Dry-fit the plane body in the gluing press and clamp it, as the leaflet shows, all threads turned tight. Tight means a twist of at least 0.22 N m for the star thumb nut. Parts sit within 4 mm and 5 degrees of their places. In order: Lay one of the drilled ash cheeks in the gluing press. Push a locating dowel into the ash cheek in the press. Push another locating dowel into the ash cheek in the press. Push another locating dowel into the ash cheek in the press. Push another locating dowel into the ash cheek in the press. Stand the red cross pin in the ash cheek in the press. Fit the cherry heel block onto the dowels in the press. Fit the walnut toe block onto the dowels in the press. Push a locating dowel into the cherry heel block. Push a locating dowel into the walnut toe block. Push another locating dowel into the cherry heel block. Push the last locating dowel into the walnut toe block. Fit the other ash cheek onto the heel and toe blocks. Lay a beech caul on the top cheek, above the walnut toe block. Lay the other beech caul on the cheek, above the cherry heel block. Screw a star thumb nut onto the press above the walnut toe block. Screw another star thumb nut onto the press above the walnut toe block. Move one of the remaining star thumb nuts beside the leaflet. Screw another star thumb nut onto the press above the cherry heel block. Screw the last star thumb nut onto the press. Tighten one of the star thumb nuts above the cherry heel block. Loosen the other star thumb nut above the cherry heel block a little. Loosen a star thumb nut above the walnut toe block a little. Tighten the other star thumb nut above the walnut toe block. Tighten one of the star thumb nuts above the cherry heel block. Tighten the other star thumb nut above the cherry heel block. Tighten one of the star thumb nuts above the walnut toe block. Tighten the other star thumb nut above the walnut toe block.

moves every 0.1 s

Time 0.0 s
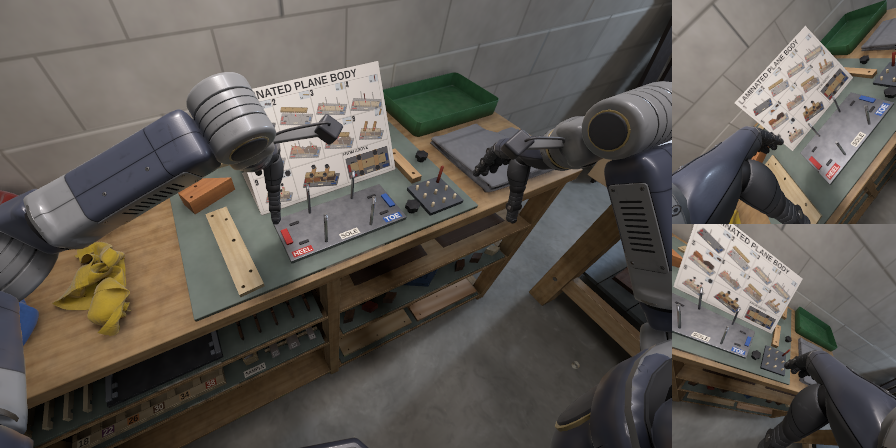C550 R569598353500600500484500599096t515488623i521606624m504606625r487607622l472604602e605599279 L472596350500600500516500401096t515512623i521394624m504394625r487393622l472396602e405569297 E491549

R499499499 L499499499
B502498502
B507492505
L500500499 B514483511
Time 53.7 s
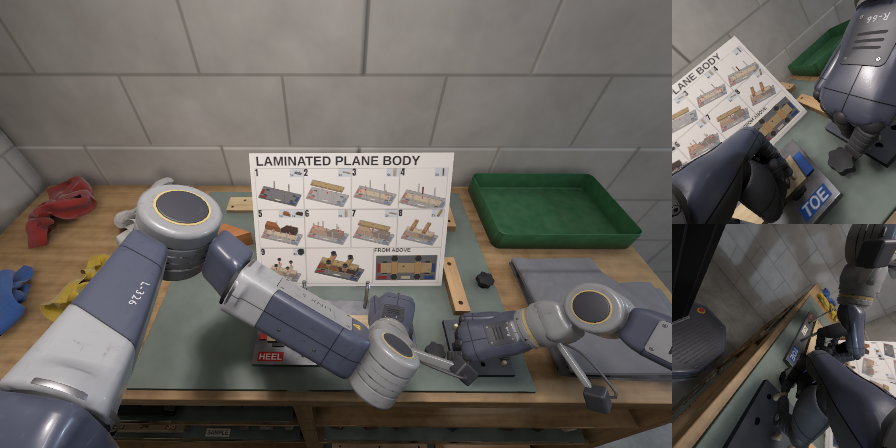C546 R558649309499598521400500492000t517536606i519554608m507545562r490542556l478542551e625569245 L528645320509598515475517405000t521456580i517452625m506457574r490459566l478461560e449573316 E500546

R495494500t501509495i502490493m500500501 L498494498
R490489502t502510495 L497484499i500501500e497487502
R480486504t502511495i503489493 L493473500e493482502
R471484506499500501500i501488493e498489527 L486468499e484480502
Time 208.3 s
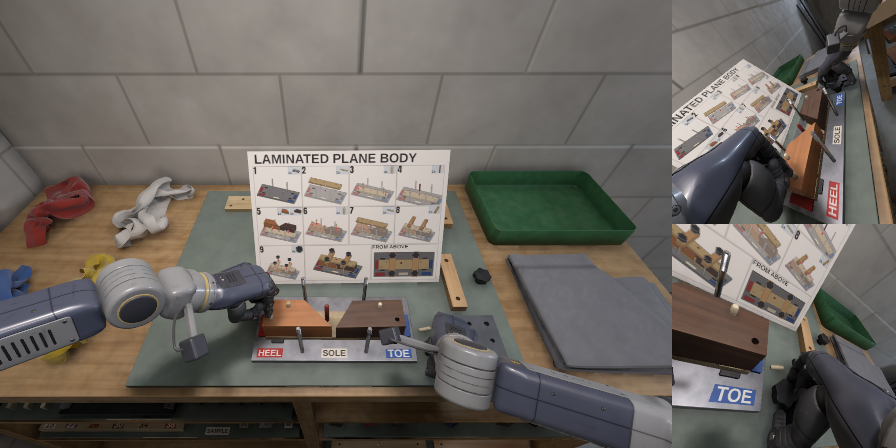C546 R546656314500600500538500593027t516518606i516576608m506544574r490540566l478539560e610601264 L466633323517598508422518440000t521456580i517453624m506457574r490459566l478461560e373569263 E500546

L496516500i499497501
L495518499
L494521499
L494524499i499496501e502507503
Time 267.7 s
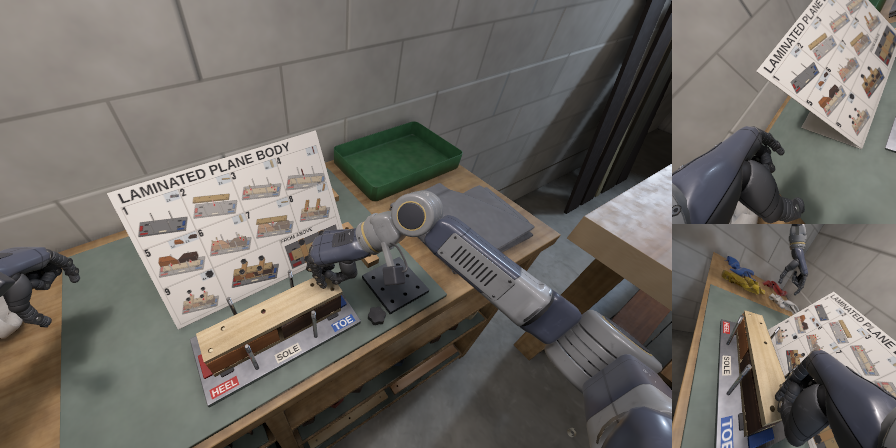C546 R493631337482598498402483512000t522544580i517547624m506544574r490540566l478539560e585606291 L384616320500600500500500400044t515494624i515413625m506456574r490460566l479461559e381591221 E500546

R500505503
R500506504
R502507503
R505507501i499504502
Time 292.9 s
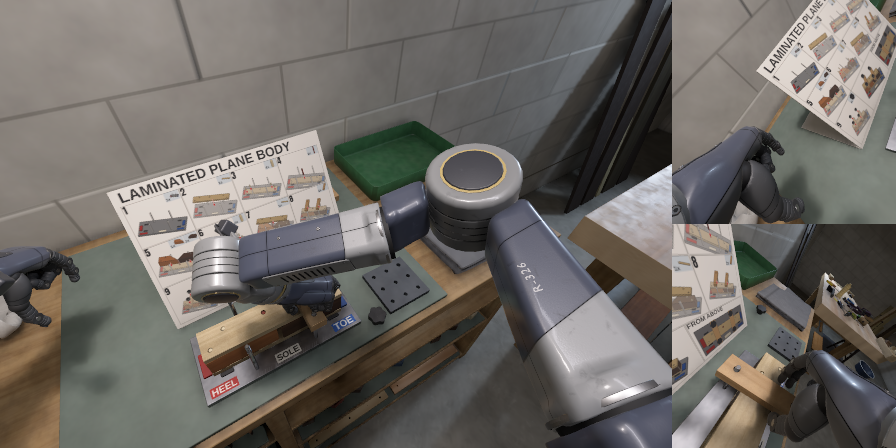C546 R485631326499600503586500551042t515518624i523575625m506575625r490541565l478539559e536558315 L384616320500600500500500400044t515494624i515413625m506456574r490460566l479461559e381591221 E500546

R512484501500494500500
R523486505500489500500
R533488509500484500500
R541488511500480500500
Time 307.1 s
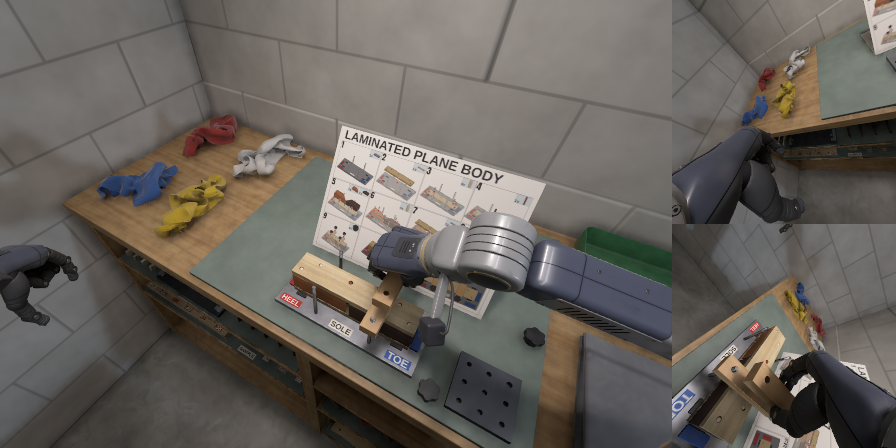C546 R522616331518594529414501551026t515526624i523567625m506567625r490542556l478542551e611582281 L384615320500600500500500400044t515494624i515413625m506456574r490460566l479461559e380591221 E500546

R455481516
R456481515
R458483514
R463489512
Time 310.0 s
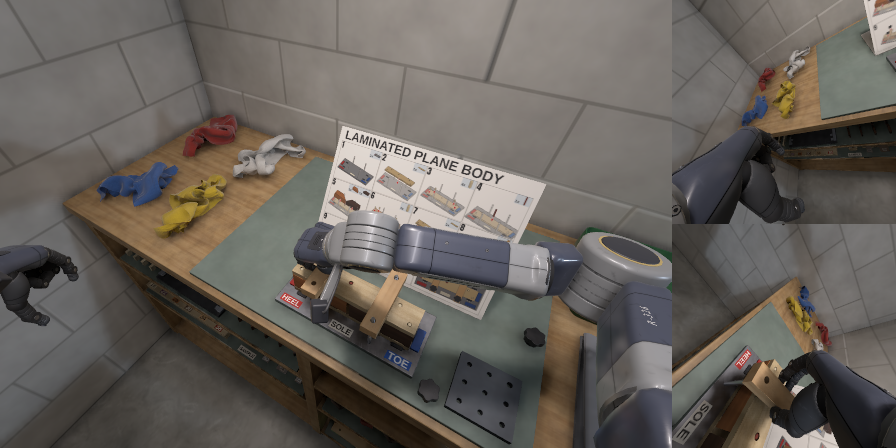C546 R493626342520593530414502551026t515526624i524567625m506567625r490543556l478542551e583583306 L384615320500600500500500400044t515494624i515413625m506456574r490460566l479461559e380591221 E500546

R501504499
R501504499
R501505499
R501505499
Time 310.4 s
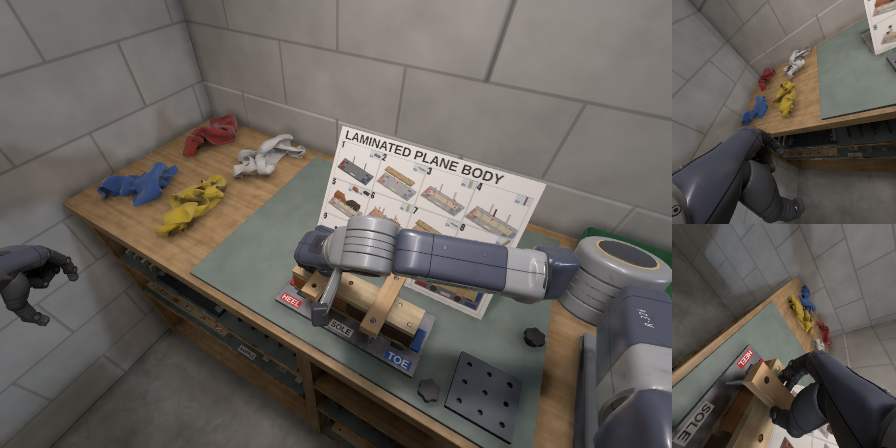C546 R493629342520593530414502551026t515526624i524567625m506567625r490543556l478542551e583584305 L384615320500600500500500400044t515494624i515413625m506456574r490460566l479461559e380591221 E500546

R502505499
R502504499
R501504499
R500505499
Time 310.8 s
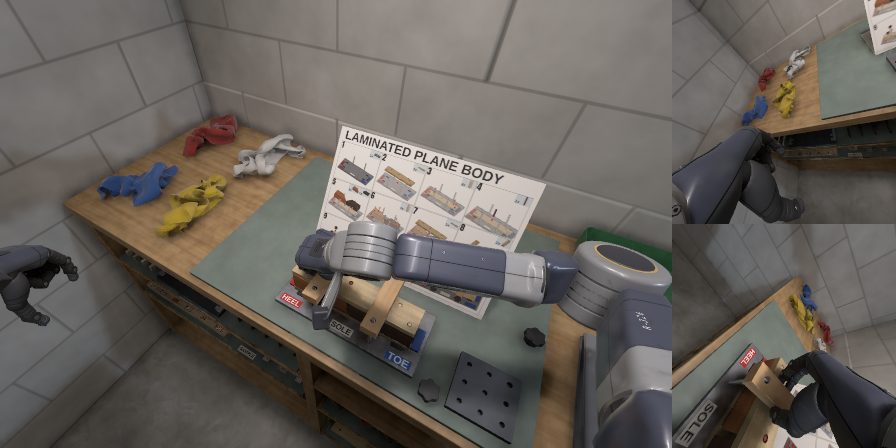C546 R493631342520593530414502551026t515526624i524567625m506567625r490543556l478542551e584586305 L384615320500600500500500400044t515494624i515413625m506456574r490460566l479461559e380591221 E500546

R501504499
hold
hold
R501499499500500500500
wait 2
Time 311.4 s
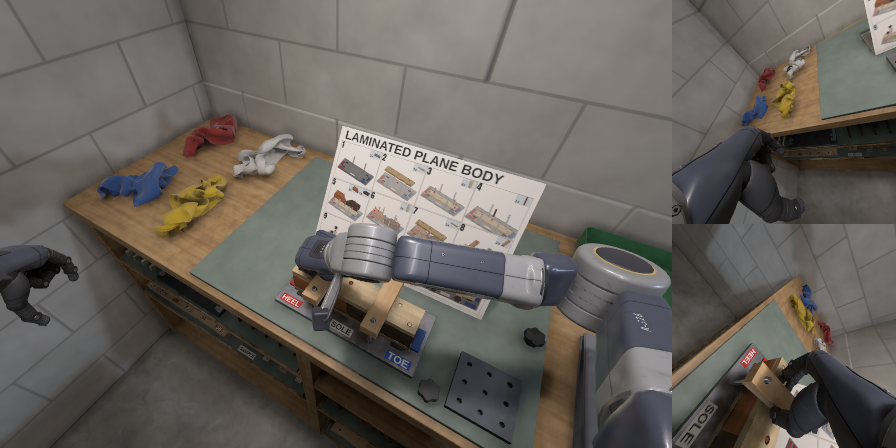C546 R493632342520593530414502551026t515526624i524567625m506567625r490543556l478542551e584586304 L384615320500600500500500400044t515494624i515413625m506456574r490460566l479461559e380591221 E500546

hold
R501500499t502524492i498488496m500488495
Rt501510498i499495499m500495498
Rt500499500i500501500m500501500
Rt500498500i500502500m500502500
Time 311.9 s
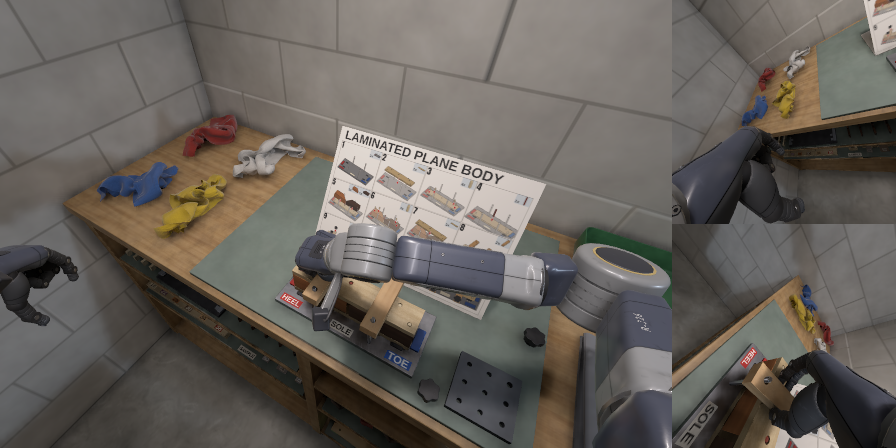C546 R493632342520593530414502551030t515523625i524567625m506568625r490543556l478542551e584586304 L384615320500600500500500400044t515494624i515413625m506456574r490460566l479461559e380591221 E500546

Rt500498500i500503500m500503500
Rt500497500i500504500m500504500
Rt500491500i500511500m500510500r500499504l500499503
Rt500491500i500515500m500510500r500499503
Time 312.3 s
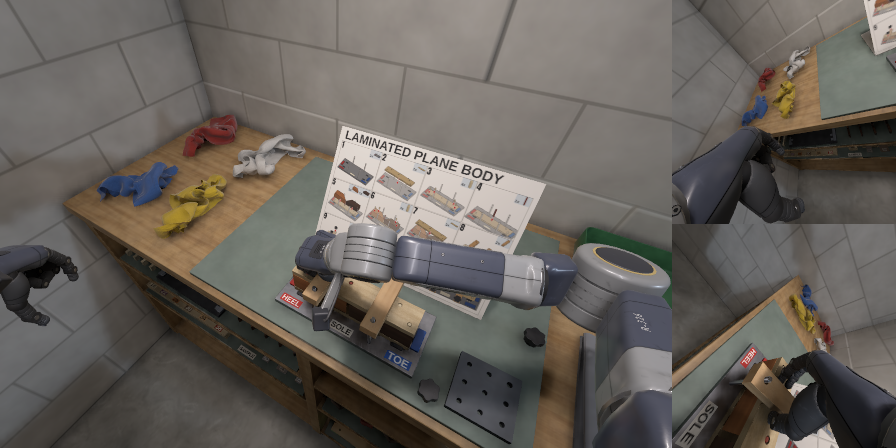C546 R493632342520593530414502551043t515517625i524575625m506576625r490542558l478541552e584586304 L384615320500600500500500400044t515494624i515413625m506456574r490460566l479461559e380591221 E500546

Ri500514500r500498506l501498506
Ri500509500r500499504l501499503
R501499499l500500503
R501493499r500500502l500500502
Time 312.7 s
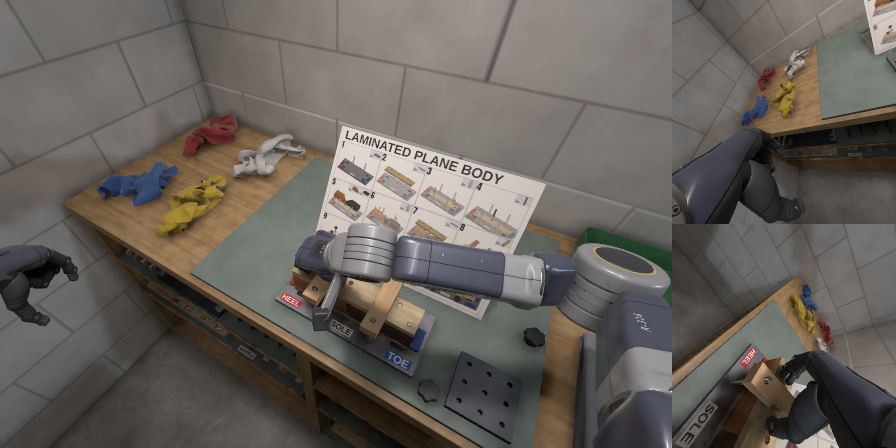C546 R493631342520593530414502551056t515513625i523586625m506580625r490541562l478540557e584586304 L384615320500600500500500400044t515494624i515413625m506456574r490460566l479461559e380591221 E500546

R501485498i500498500r500500502
R505481495499497500500t500501500i500495500r500500502
R511481492498493499500i500495500r500500502l501500501
R520483487496488500500
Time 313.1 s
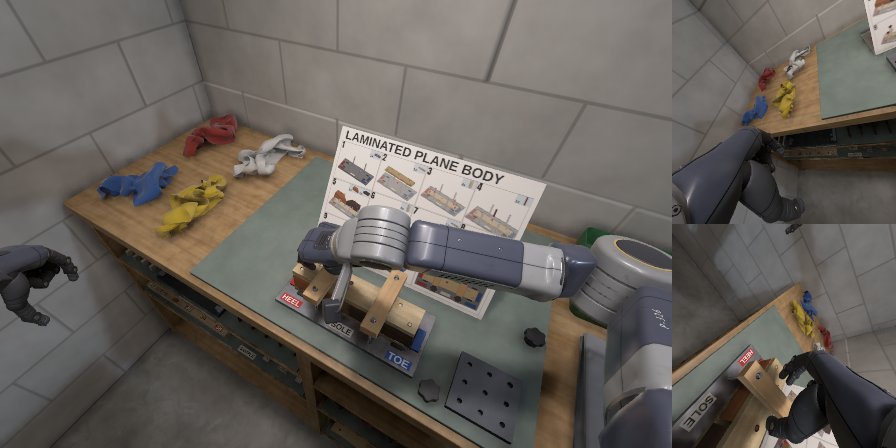C546 R496624340518594529411504545053t515513625i523582625m506580625r490541565l479540559e587583304 L384615320500600500500500400044t515494624i515413625m506456574r490460566l479461559e381591221 E500546

R528485481494482500500i500498500
R536485476492478500500l500499501
R540484473491474500500
R541488470490472500500
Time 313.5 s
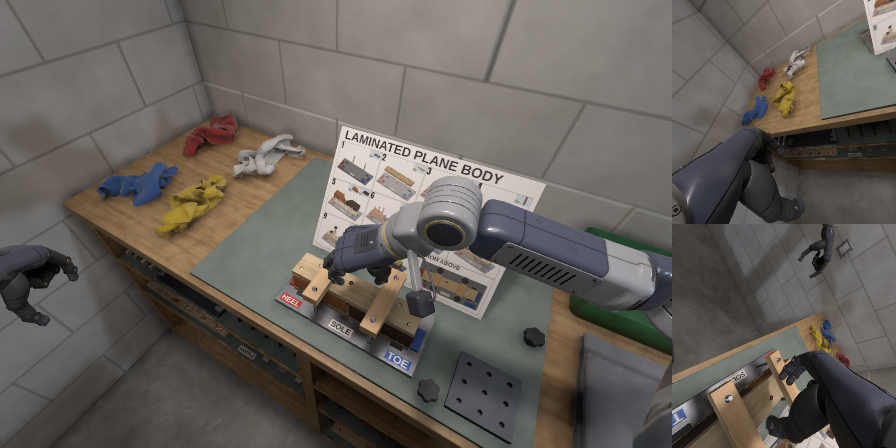C546 R511618329509597523401507511052t515513625i523580625m506580625r490541565l479539560e602579294 L384615320500600500500500400044t515494624i515413625m506456574r490460566l479461559e380591221 E500546

R541494468490472500500r500500501e527500469
R538504467491474500500e521506470
R535514465491475500500
R530525465492478500500
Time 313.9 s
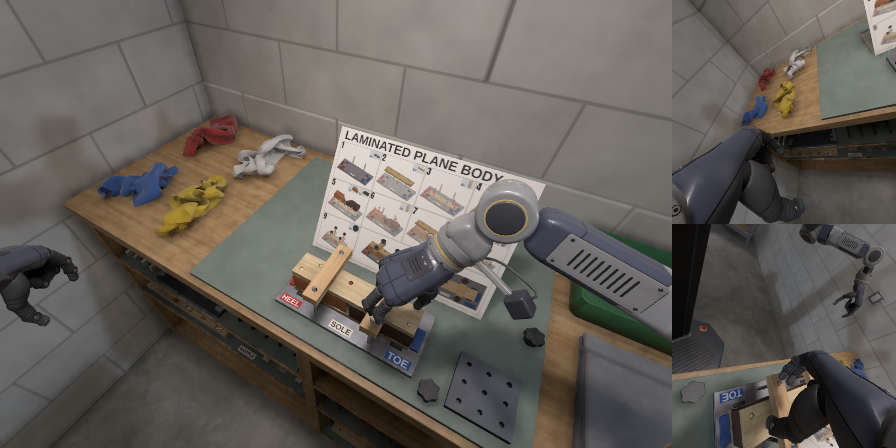C546 R526621315502599513404505472052t515514625i523580625m506580625r490541566l479539560e612582280 L384615320500600500500500400044t515494624i515413625m506456574r490460566l479461559e380591221 E500546

R525533467493481499500
R521536469494483499500e505515479
R519536471494485499500e505513480
R517533474495488499500e503511483
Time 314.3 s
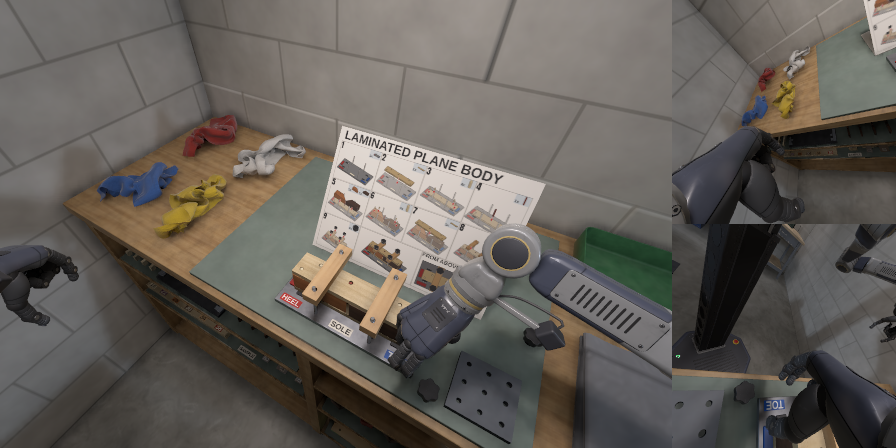C546 R535636301501600504414503449052t515514625i523580625m506580625r490541566l479539560e615589270 L384615320500600500500500400044t515494624i515413625m506456574r490460566l479461559e380591222 E500546

R514527478496490500500e501508487
R510520484497492500500
R508514488498494499500
R505508493
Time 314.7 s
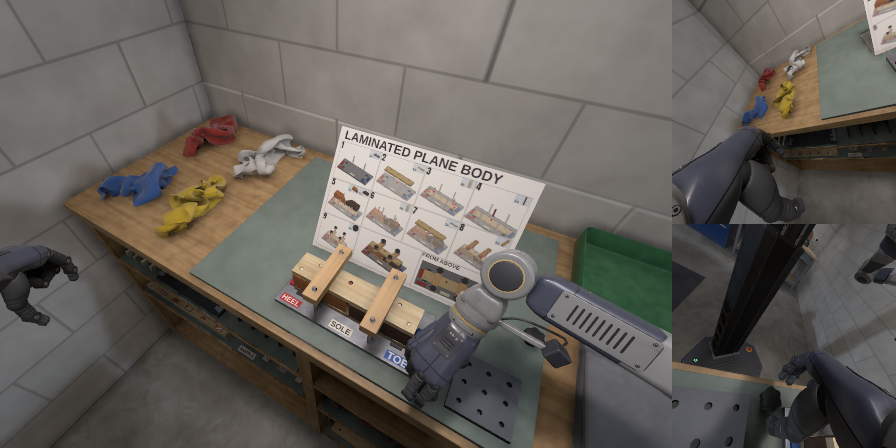C546 R539645295501600501420501440052t515514625i523580625m506580625r490541566l479539560e615592265 L384615320500600500500500400044t515494624i515413625m506456574r490460566l479461559e380591222 E500546

R501502497500499500500
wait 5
R500500499
hold
hold
R501506499500503501500t500502500i500498500m500497500
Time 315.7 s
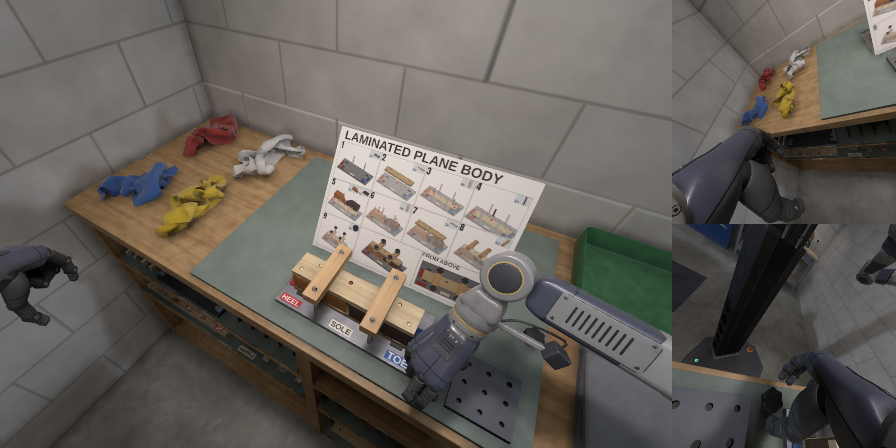C546 R539645295501600501420501440052t515514625i523580625m506580625r490541566l479539560e615592265 L384615320500600500500500400044t515494624i515413625m506456574r490460566l479461559e380591222 E500546

R501512498499506501500t500505500i500495500m500495500
R501513498m500495500
R500511498t500504500i500495500m500495500
R500507499t500504500i500495500m500495500
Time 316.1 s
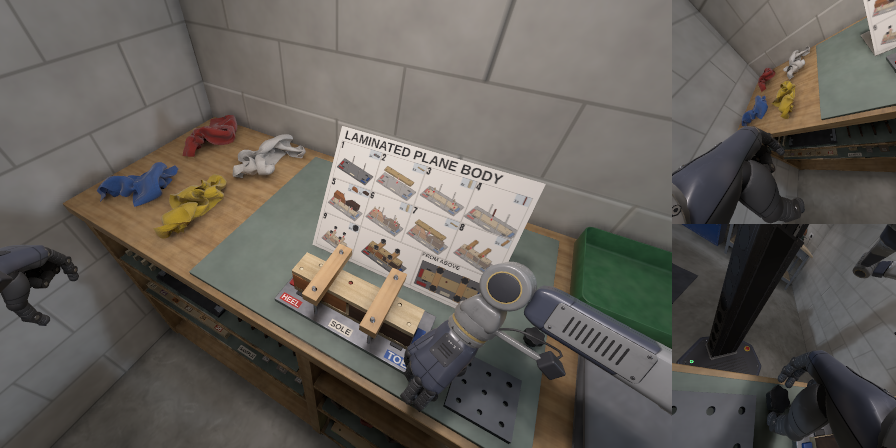C546 R539649295500600500417500444043t515518625i523576625m506575625r490541566l479539560e615595262 L384615320500600500500500400044t515494624i515413625m506456574r490460566l479461559e380591222 E500546

Rt500504500i500495500m500495500
Rt500504500i500495500m500495500
Rt499505500i500495500m500495500
Rt499505500i500495500m500495500
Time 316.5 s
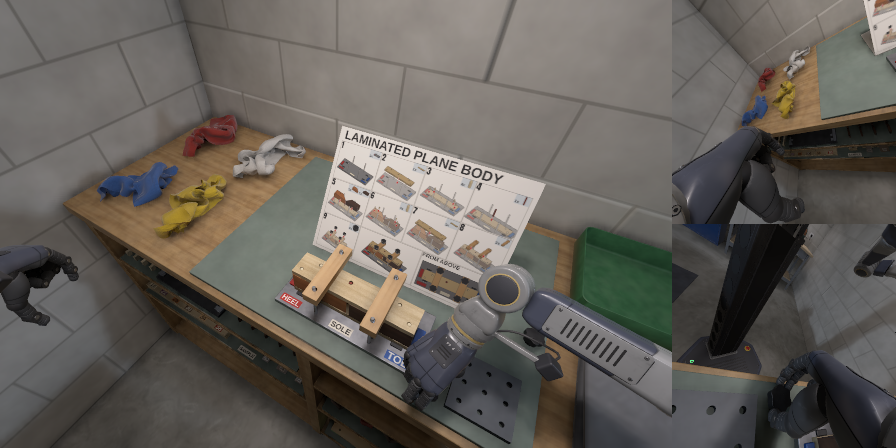C546 R539651295500600500417500444033t516522625i523569625m506569626r490541566l479539560e615595262 L384615320500600500500500400044t515494624i515413625m506456574r490460566l479461559e380591222 E500546

Rt500500499i500498500m500500499
Rt501509498i500497499m500496498r500500499l500500499
Rt502518496i499494498m500492497r500500497l501500497
R501498499t502524493i499490497m499489496
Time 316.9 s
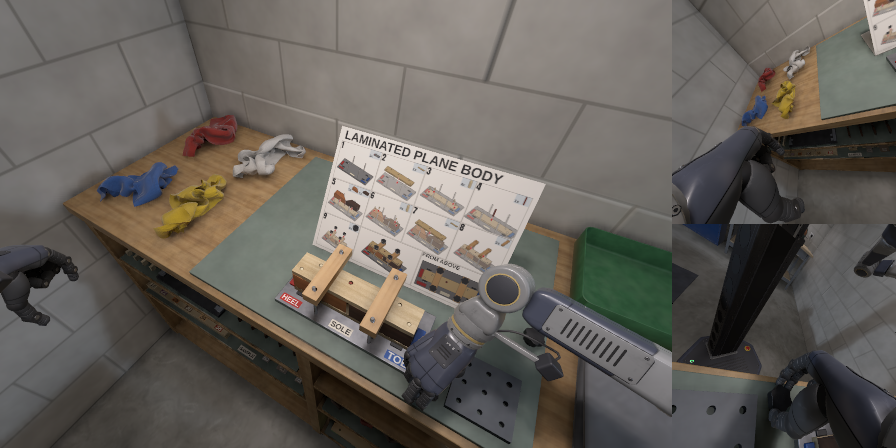C546 R539651295500600500417500444030t515523624i524567625m507568625r490541565l479539559e615595262 L384615320500600500500500400044t515494624i515413625m506456574r490460566l479461559e380591222 E500546

R501495499t502522494r500500497l501501497
R500491499i499489497m499489496r500500497l501501497
R500490499r500500497
R501493499r500500497l500500498
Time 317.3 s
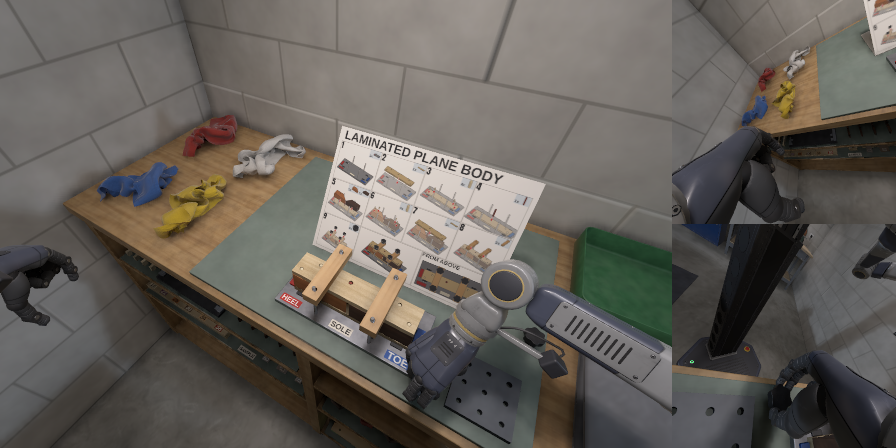C546 R539648295500600500417500444029t516524624i524567625m506568625r490540561l479540555e615594262 L384615320500600500500500400044t515494624i515413625m506456574r490460566l479461559e380591222 E500546

hold
R500499499r500501497l500500498
hold
R500498499
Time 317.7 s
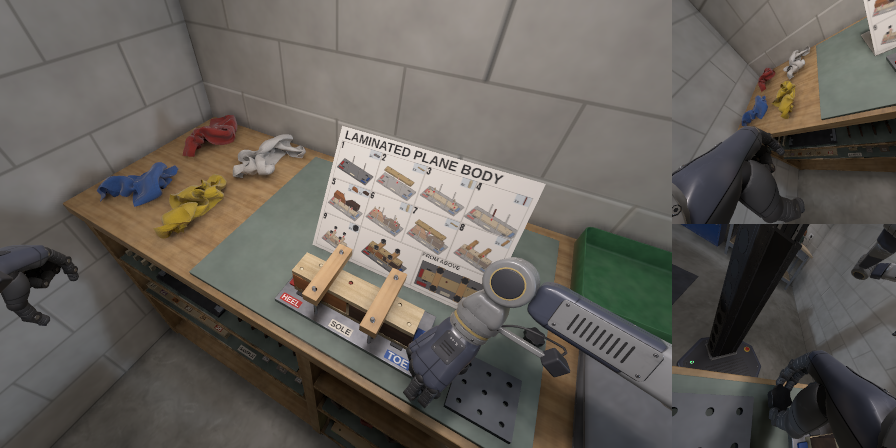C546 R539647295500600500417500444029t516524624i524567625m506568625r490541558l479540553e615594262 L384615320500600500500500400044t515494624i515413625m506456574r490460566l479461559e380591222 E500546

R500491499r499501498l500501499
R500482499e504490504
R500472501501501500500
R499465505500502500500r500501499l500501499
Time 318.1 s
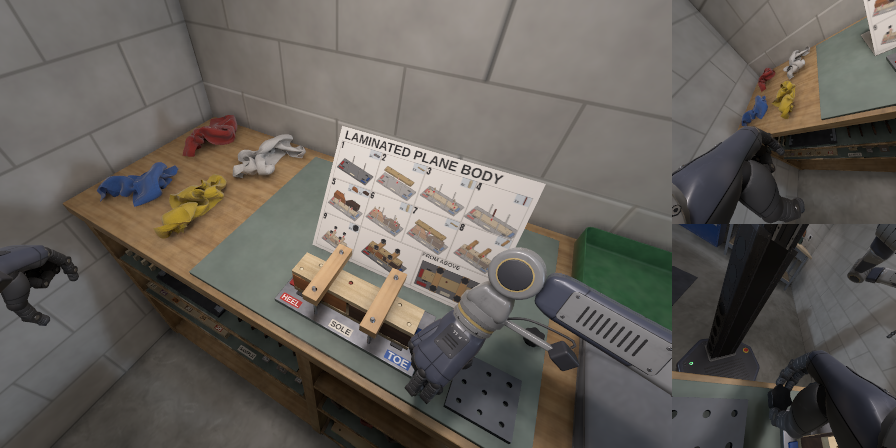C546 R539641295500600500417500444029t516524624i524567625m506568625r490542556l479541552e617590263 L384615320500600500500500400044t515494624i515413625m506456574r490460566l479461559e380591222 E500546

R498466511500503500500
R496470517500504500500
R494476525500507500500e496486522
R492481533500509500500e493487525
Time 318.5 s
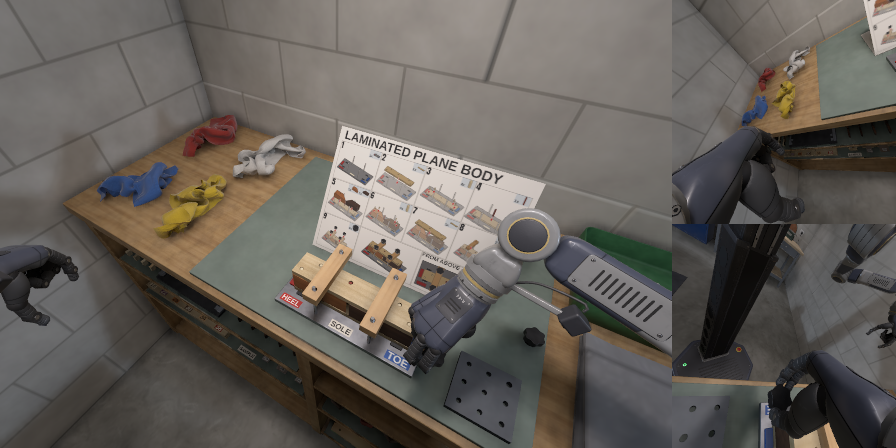C546 R537626303500600500413500450029t516524624i524567625m506568625r490543556l478542551e616585271 L384615320500600500500500400044t515494624i515413625m506456574r490460566l479461559e380591222 E500546

R490486539500510500500e490490527
R489489543500511500500e487492528
R488490545501511500500e485493528
R489490544501511500500e485491526
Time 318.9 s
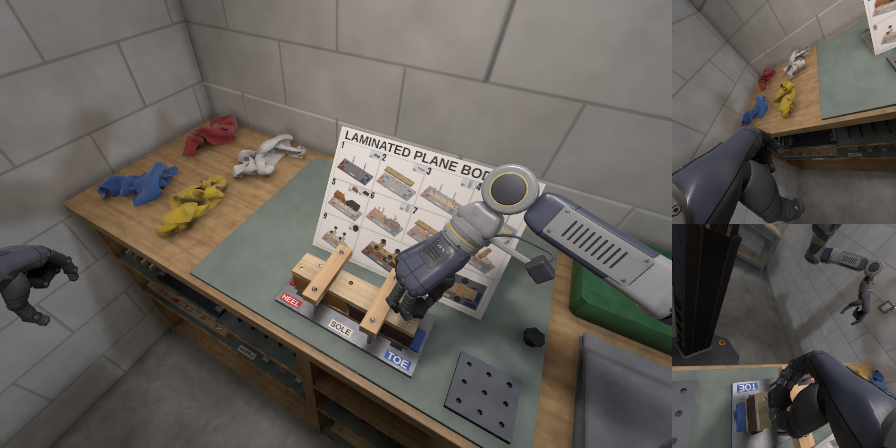C546 R532621321500600500406500465029t516524624i524567625m506568625r490543556l478542551e611581283 L384615320500600500500500400044t515494624i515413625m506456574r490460566l479461559e380591221 E500546

R490491539501510500500e486490523
R492492533501508501500e487492519
R494495525501506500500
R496499517500505500500
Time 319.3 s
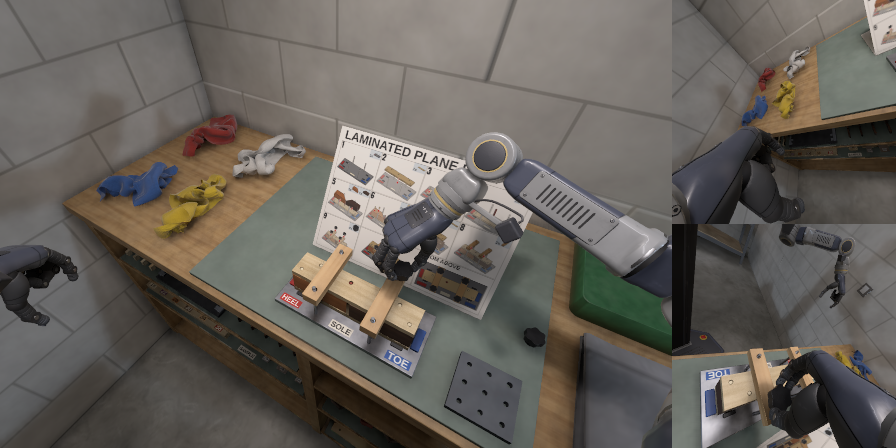C546 R528618336500600500403500477029t516524624i524567625m506568625r490543556l478542551e605577291 L384615320500600500500500400044t515494624i515413625m506456574r490460566l479461559e380591221 E500546

R498504509
R500508503501501500500
R501507500
hold
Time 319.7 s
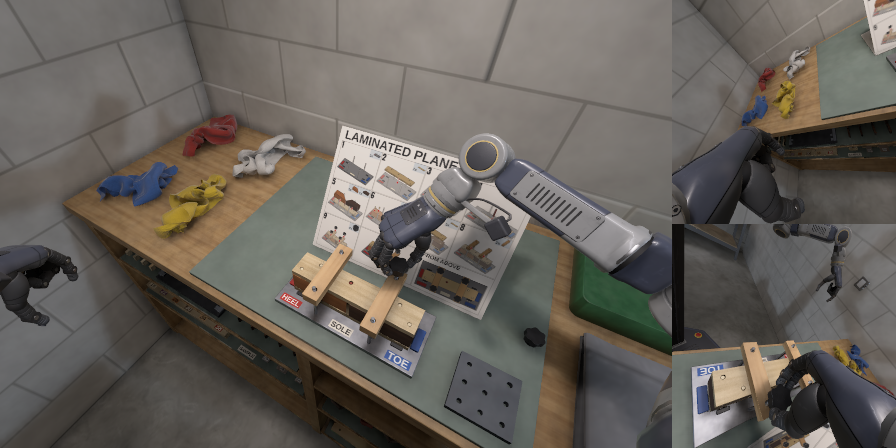C546 R527620339500600500402500479029t516524624i524567625m506568625r490543556l478542551e604578292 L384615320500600500500500400044t515494624i515413625m506456574r490460566l479461559e380591221 E500546

hold
hold
R501502499
R501504499
R501505499
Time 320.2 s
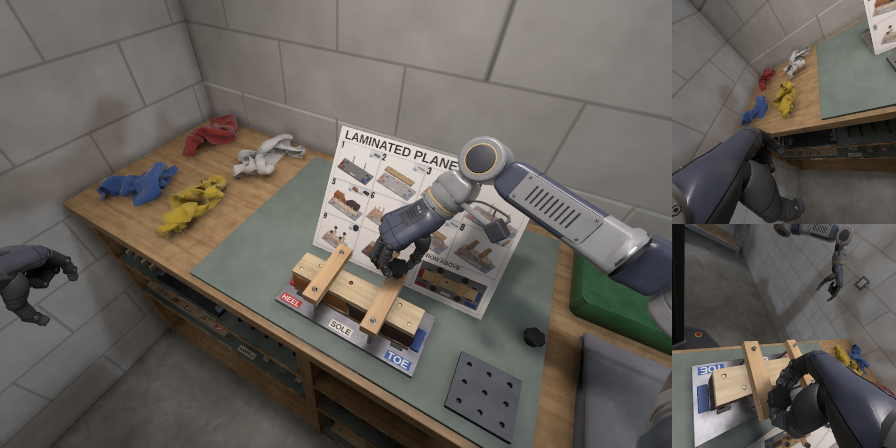C546 R527621339500600500402500479029t516524624i524567625m506568625r490543556l478542551e604579292 L384615320500600500500500400044t515494624i515413625m506456574r490460566l479461559e380591221 E500546

R501504498
R501504498
R501504499500503501500
R501502500500520501500e511501487
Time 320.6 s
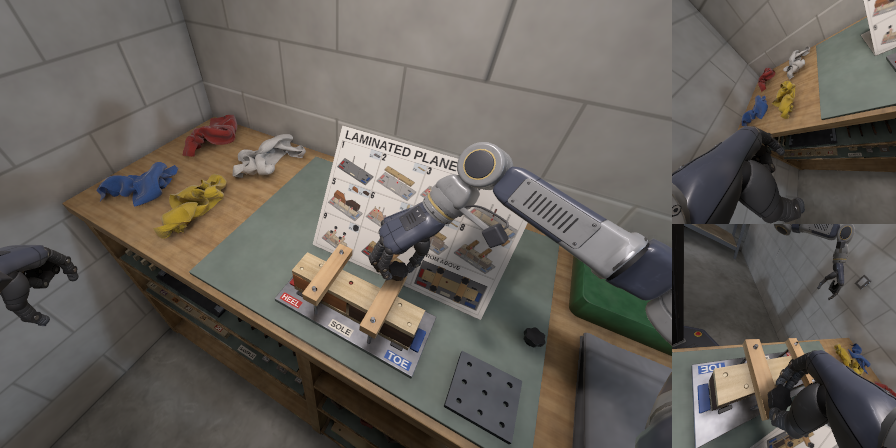C546 R527624339500600500402500481029t516524624i524567625m506568625r490543556l478542551e604580291 L384615320500600500500500400044t515494624i515413625m506456574r490460566l479461559e380591221 E500546

R501500499500537500500
R501500499500545500500
R501500499500546500500e517490481
R501500499500545500500e509498487
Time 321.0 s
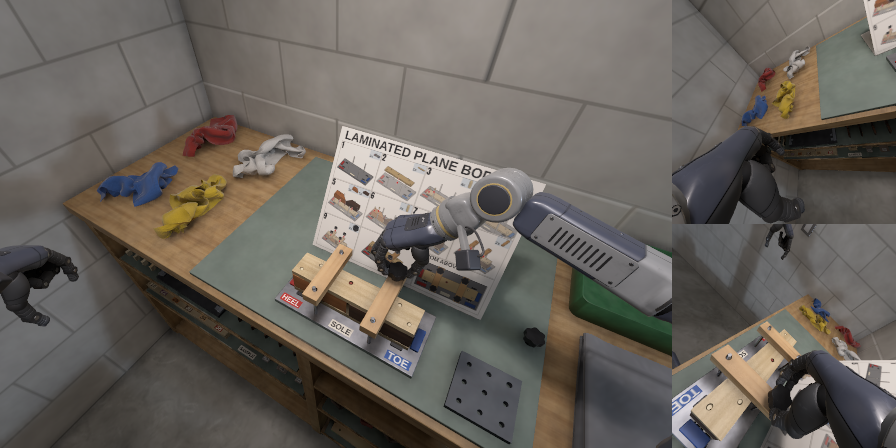C546 R527624340500600500409500541028t515524624i524567625m506568625r490543556l478542551e612578282 L384615320500600500500500400044t515494624i515413625m506456574r490460566l479461559e380591221 E500546

R500500499500542500500e499520491
R501499499500528500500
R501499499500511500500e497511499
hold
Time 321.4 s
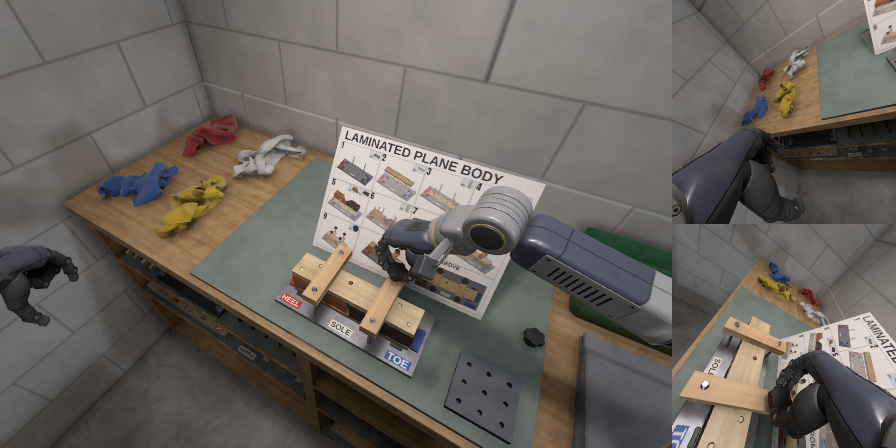C546 R527624340499600500433500574029t515524624i524567625m506568625r490543556l478542551e611585279 L384615320500600500500500400044t515494624i515413625m506456574r490460566l479461559e380591221 E500546

hold
R496501498t501517496i498491498m500491498
R491502498t500507499i499497499m500497499
R483502499500500500500t501500500i500501500m500501500
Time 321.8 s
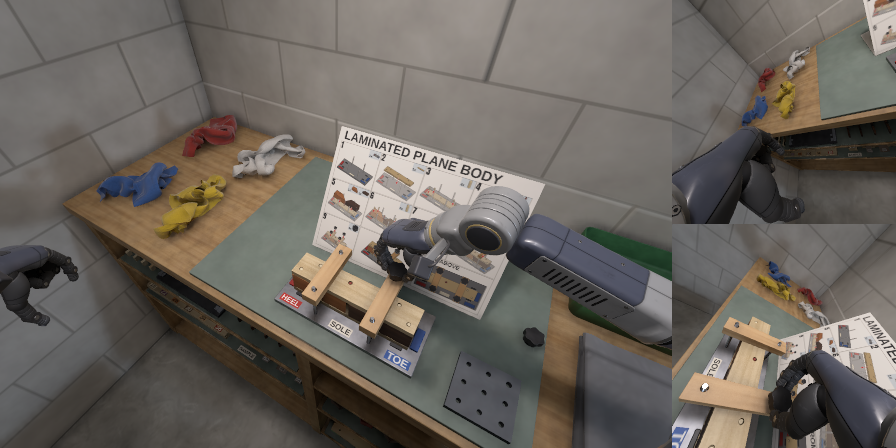C546 R526624340500600500433500575029t513522625i523565625m506567625r490543556l478542551e610585281 L383615320500600500500500400044t515494624i515413625m506456574r490460566l479461559e380591221 E500546

R477502502t502500500i501504500m500504500
R476501514t503501500i501506501m500506501
R482500525t500502499i501506500m500505500
R498500528t498498499i500510500m500509500r500498503l500499501e491495513
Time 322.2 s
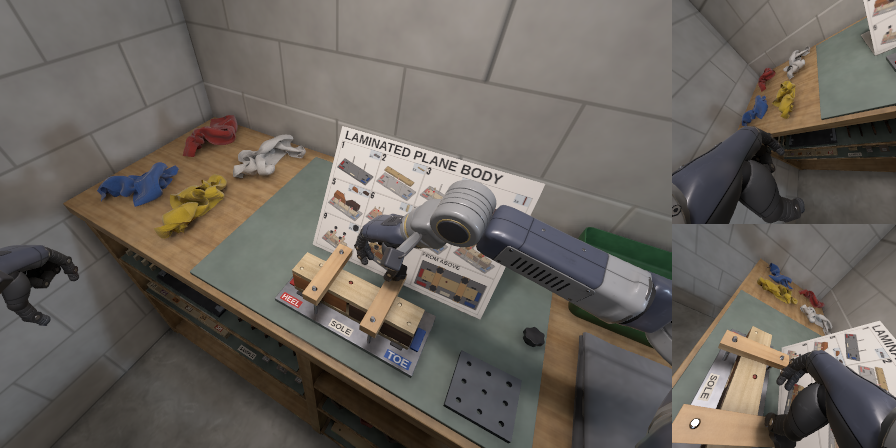C546 R517625345500600499433501575040t519516625i524571625m506572625r490543556l478542551e604585290 L384615320500600500500500400044t515494624i515413625m506456574r490460566l479461559e380591222 E500546

R515500524t496497499r500498506l500498505e501495502
R526500510t494494499r500499505l500499504e510499490
R529500494t493492500r500500503l500500504e515502481
R520501480t495488500r500500502l501499504e514503480
